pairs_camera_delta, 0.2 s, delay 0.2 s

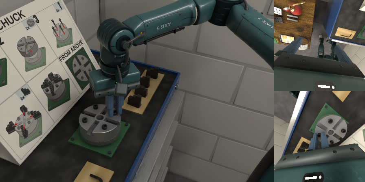R -57 49 693, -6 78 62, -90 22 -37, 12. L -184 144 229, -6 78 63, 38 -56 73, 110. Base. Camera 552, 6 -78 -63

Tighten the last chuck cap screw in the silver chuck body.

R: position x=+0 y=+0 z=+0 rotation rx=+0.0 ry=+0.1 rz=+0.0 grip=+14 | L: position x=+0 y=+0 z=+0
